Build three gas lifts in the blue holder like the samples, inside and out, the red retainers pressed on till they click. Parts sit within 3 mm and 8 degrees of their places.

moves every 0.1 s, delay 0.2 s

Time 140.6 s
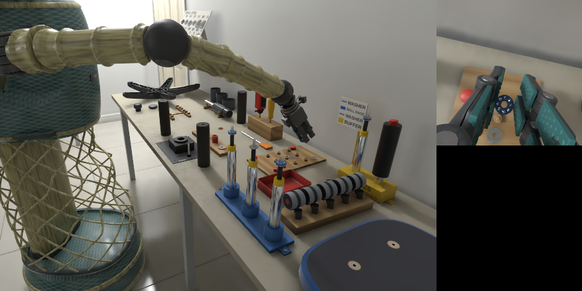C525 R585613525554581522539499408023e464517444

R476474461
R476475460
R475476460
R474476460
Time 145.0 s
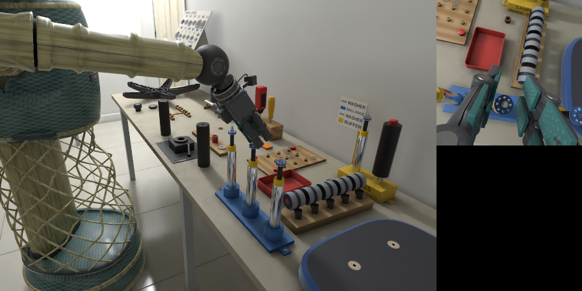C525 R526576431553582523539500408030e387508370

R507480511
R515493520
R523507529500503499500
R527516536501505497500
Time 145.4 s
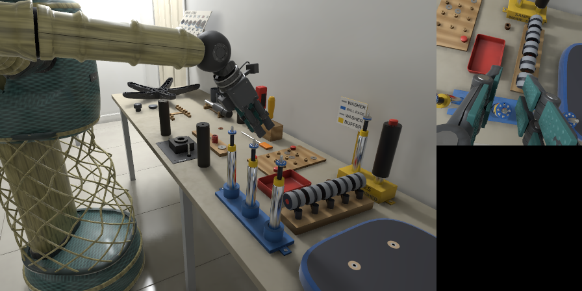C525 R529568436553582523539500408030e391504372

R528520539501506495500e538495520
R529522539501507495500e539497522
R529523539502508495500e541499525
R529522539502508494500e540502526
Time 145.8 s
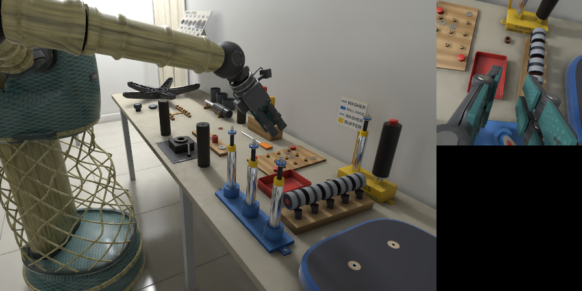C525 R542577452559578519531500405029e407501381

R529522539501508494500e540507527
R529522539501508494500
R529522539501508494500
R529523538501508494500
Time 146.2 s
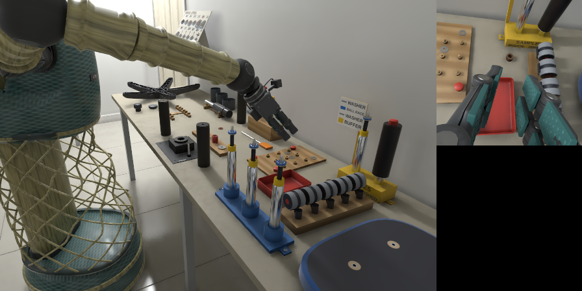C525 R555587469567573513519500402030e425503393

R529522538500508494500
R529523539500507494500
R529523539500507494500
R529523538500508494500
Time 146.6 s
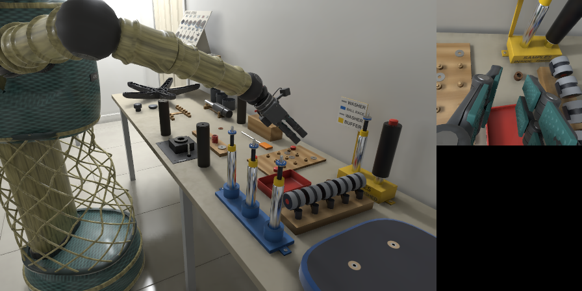C525 R568597485574567506508500400030e442512408

R529522538500508494500
R529522539500508493500
R529522538500508493500
R529522538499508494500
